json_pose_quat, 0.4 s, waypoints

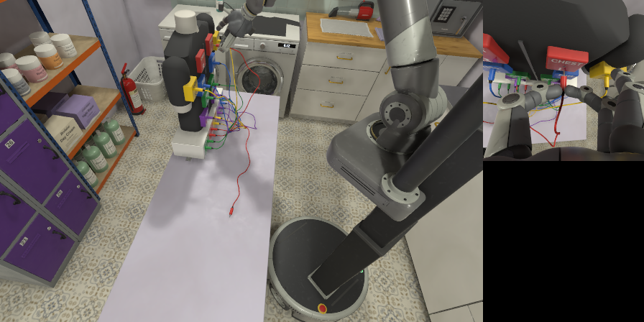R 797 137 409, 53 32 -78, 71 -67 21, 4, tips 0 -15 159, 30 94 176, 0 12 162, -30 94 176. Base. Camera -99 689 887, 51 -39 -76, -58 -81 3
{"arm": {"position": [0.797, 0.137, 0.409], "rotation": [0.035, -0.853, -0.406, -0.327], "gripper": 0.004, "thumb": [0.000, -0.015, 0.159], "index": [0.030, 0.094, 0.176], "middle": [0.000, 0.012, 0.162], "ring": [-0.030, 0.094, 0.176]}, "base": [0.000, 0.000, 0.000]}

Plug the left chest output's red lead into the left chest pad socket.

{"arm": {"position": [0.802, 0.142, 0.410], "rotation": [0.028, -0.860, -0.396, -0.322], "gripper": 0.000, "thumb": [0.000, -0.006, 0.153], "index": [0.030, 0.095, 0.176], "middle": [0.000, -0.005, 0.151]}}
